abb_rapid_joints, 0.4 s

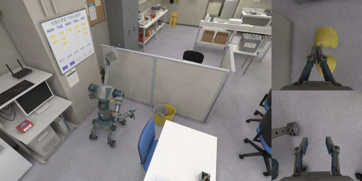R joints -26 3 28 126 -147 59 -18, 185 -384 308, 27 1 -96, -10 -99 -4, 52. L joints 46 27 -43 66 5 -43 36, 581 311 175, 47 15 -87, -6 -98 -20, 2. Torso joints 20. Base. Camera -1168 -947 2197, 71 26 -66, 34 -94 -1
T_ROB_R: MoveAbsJ [-26.2,3.3,28.1,126.2,-146.6,59.2,-18.0], vmax, fine, tool0;
T_ROB_R: g_MoveTo 52.0;
T_ROB_L: MoveAbsJ [45.8,27.4,-42.7,65.7,4.9,-42.7,35.6], vmax, fine, tool0;
T_ROB_L: g_MoveTo 2.1;
Set_torso [20.0];
Set_base [0.0,0.0,0.0];

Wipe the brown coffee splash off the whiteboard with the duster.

T_ROB_L: MoveAbsJ [39.8,34.2,-41.4,66.6,6.3,-41.1,34.4], vmax, fine, tool0;
T_ROB_L: g_MoveTo 0.0;
Set_base [0.0,0.1,0.0];
